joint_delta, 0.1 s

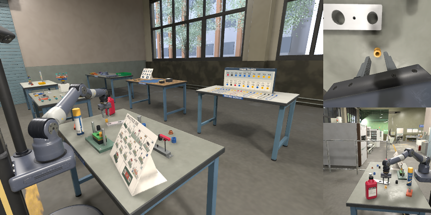R joints -38 72 28 0 81 -52, 583 409 62, 0 0 -100, -100 0 0, 39. Torso joints 471. Base. Camera -31 -1090 580, 63 72 -29, 75 -67 -4

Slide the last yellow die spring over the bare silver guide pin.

R499513506500481501500 B500500500
